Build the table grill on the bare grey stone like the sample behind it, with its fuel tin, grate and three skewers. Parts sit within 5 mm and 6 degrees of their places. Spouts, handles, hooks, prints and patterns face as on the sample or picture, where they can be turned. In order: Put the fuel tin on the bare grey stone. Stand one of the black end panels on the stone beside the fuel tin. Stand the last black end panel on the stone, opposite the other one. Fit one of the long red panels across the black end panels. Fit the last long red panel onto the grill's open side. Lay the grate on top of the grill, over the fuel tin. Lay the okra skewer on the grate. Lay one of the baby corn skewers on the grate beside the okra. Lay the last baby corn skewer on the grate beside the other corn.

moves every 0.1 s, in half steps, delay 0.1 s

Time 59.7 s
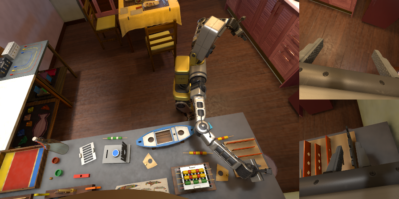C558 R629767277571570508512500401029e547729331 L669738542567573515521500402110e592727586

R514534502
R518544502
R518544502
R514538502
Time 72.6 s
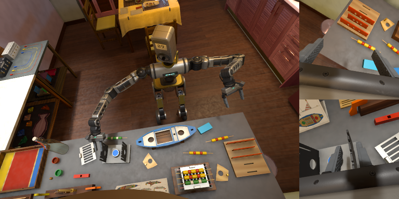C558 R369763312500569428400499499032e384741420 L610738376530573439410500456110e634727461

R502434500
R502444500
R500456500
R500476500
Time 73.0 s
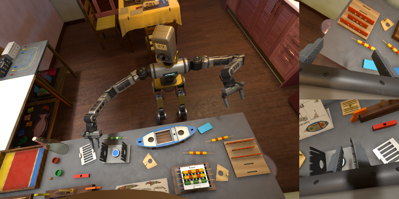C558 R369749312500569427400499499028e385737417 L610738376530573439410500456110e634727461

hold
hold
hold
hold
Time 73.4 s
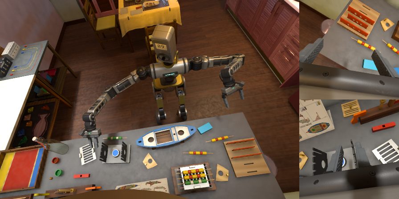C558 R369746312500569428400499499028e386736416 L610738376530573439410500456110e634727461

hold
hold
hold
B500500505
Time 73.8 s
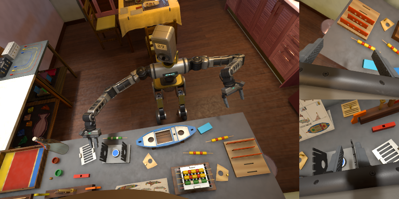C558 R369746312500569427400499499028e386736416 L610738376530573439410500456110e634727461

B500500519
R502500498 L502500502 B500500537
R504498496 B500500551
R504498498 B500500555
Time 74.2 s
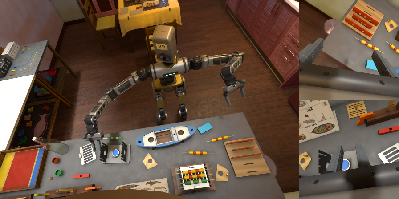C558 R378746305504569428400499494028e389736410 L615738382534573441413500451110e635727469

B500500549
B500500535
B500500517
R496500500 B501500507
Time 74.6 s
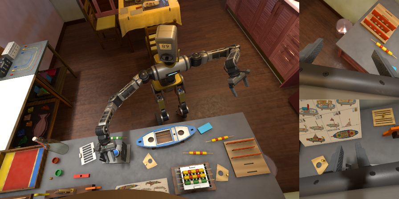C558 R404746288514569429402499479028e400736394 L628738399542573446421500439110e634727488

R494500502 L498500498 B502500509
B503500519
R504500500 B504500530
R506500498 L502500502 B506500538
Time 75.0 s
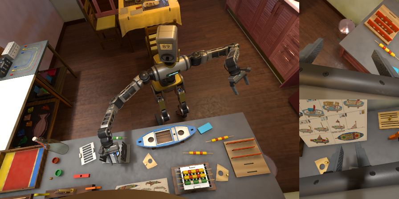C558 R410746284517569430403499476028e403736390 L630738403544573448423500436110e634727492

B507500546
B508501553
B509501560
R502498500 L502500502 B510501565
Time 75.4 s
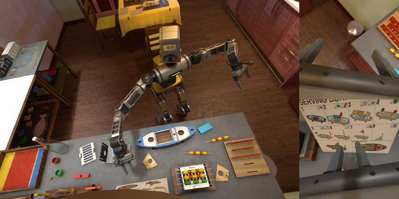C558 R439746271527569433407499463028e416736374 L640738418551573454433500426110e631727507

B510500570
B511500575
R502500500500498500500 B512501578
R502500500 B512501580
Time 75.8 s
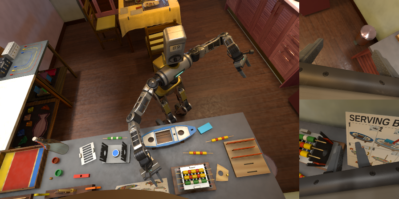C558 R485746257540569440417499444028e441736353 L650738444559573466450500413110e623727529

B512501581
L500500502 B512501581
B512501580
B512501578
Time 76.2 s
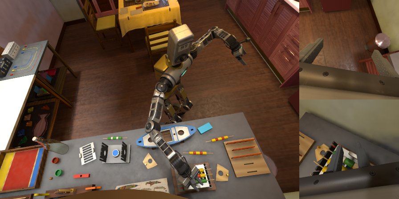C558 R541746255554569452434499425028e475736337 L655738476566573481473500404110e608727552

B511501575
B511501571
B510501567
L500500498 B509500561
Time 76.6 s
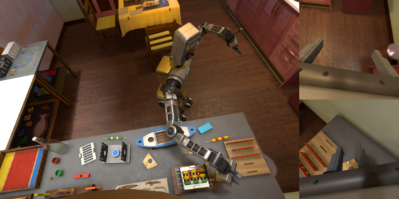C558 R592746264564569466453499412028e509736330 L652738507568573497495500400110e589727569

B508500555
B507500548
R498500498 B506500540
B505500532
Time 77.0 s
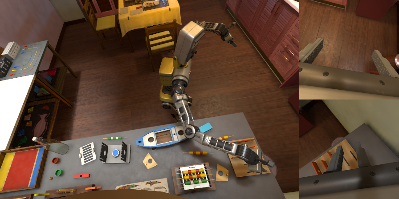C558 R628746279569569477469499405028e535736329 L646738528568573509513500401110e573727579

R496500498 L500500498 B504500523
B502500514
R496500498500502500500 L502500498
L500500498
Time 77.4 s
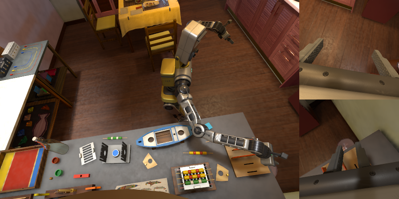C558 R642746287570569482476499403028e546736330 L642738537567573514520500402110e566727582

hold
L500500500
hold
hold
hold
